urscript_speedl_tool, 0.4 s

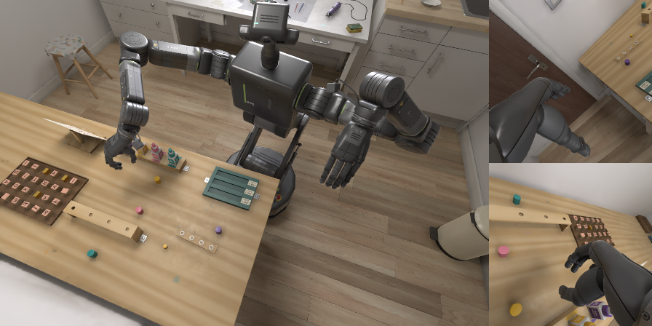R -418 765 493, 1 100 1, -91 2 -42, 33, tips 15 23 124, 24 71 125, 6 71 125, -10 41 66, -21 40 59. L 258 566 367, 0 100 0, 50 0 86, 96, tips 15 12 123, 21 -106 124, 4 -106 125, -13 -107 122, -28 -104 102. Base. Camera 901, 2 84 55, 100 -2 0

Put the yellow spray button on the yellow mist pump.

speedl(in_tool([0.267, -0.016, 0.051, -0.01, -0.01, -0.66]), a=5) # right
rq_move(166) # right
set_thumb([0.000, 0.000, 0.000]) # right
set_index([0.000, 0.000, 0.000]) # right
set_middle([0.000, 0.000, 0.000]) # right
set_ring([0.000, 0.000, 0.000]) # right
set_little([0.000, 0.000, 0.000]) # right
speedl(in_tool([-0.002, -0.001, 0.001, 0.00, 0.00, 0.00]), a=5) # left
rq_move(0) # left
set_thumb([0.000, 0.000, 0.000]) # left
set_index([0.000, 0.000, 0.000]) # left
set_middle([0.000, 0.000, 0.000]) # left
set_ring([0.000, 0.000, 0.000]) # left
set_little([0.000, 0.000, 0.000]) # left
set_base([0.000, 0.000, 0.000])
